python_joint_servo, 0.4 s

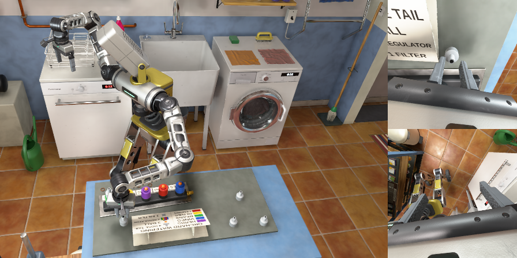R joints 19 133 17 111 -35 104 -152, 251 -316 418, 0 0 -100, 0 -100 0, 110. L joints 69 58 -69 81 -101 91 -116, 490 380 78, 0 0 -100, 68 -74 0, 30. Torso joints 390. Base. Camera 991 1098 1316, -60 -46 -65, -66 75 8
right.servo_j([0.324, 2.328, 0.303, 1.938, -0.618, 1.815, -2.657])
right.gripper.move(0.110)
left.servo_j([1.213, 1.016, -1.208, 1.417, -1.759, 1.596, -2.032])
left.gripper.move(0.030)
torso.move(0.390)
base.move(0.000, 0.000, 0.000)

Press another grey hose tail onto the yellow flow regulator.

left.servo_j([1.160, 1.009, -1.223, 1.403, -1.777, 1.529, -2.037])
